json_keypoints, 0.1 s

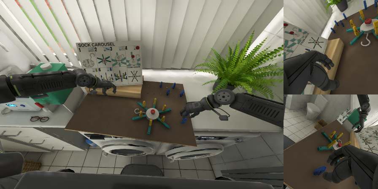R 396 -245 93, 0 0 -100, 9 100 0, 25, tips 12 21 105, 20 58 105, 5 58 105, -8 34 56, -18 33 50. L 525 220 124, 0 0 -100, -71 70 0, 36, tips 12 -15 104, 20 -63 105, 6 -64 105, -8 -34 55, -18 -33 50. Base. Head 2 49. Camera 131 3 582, 65 3 -76, 4 -100 0
{"right": {"points": [395.8, -244.5, 213.3, 393.6, -266.8, 93.3, 397.6, -222.5, 93.2], "thumb": [12.4, 20.8, 104.7], "index": [19.9, 57.7, 105.4], "middle": [5.4, 58.1, 105.4], "ring": [-8.4, 33.5, 56.0], "little": [-17.8, 32.6, 49.9]}, "left": {"points": [525.2, 219.7, 244.0, 504.9, 239.3, 124.1, 544.5, 199.9, 124.0], "thumb": [12.4, -15.1, 104.4], "index": [20.2, -63.3, 105.2], "middle": [5.8, -63.6, 105.3], "ring": [-8.0, -33.7, 55.3], "little": [-17.8, -32.9, 49.8]}, "base": [0.0, 0.0, 0.000], "head": [0.039, 0.860]}

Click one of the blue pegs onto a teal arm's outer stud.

{"right": {"points": [393.7, -242.8, 204.7, 391.5, -265.2, 84.7, 395.6, -220.8, 84.7], "thumb": [12.4, 20.4, 104.7], "middle": [5.4, 58.0, 105.4], "ring": [-8.4, 33.4, 55.9], "little": [-18.0, 33.1, 49.4]}, "left": {"points": [525.0, 219.4, 244.1, 505.0, 238.8, 124.2, 544.2, 199.9, 124.1], "thumb": [12.5, -15.2, 104.4], "middle": [5.8, -63.3, 105.2], "ring": [-8.0, -33.7, 55.0], "little": [-17.5, -33.3, 48.9]}, "base": [-0.1, -0.1, 0.000]}
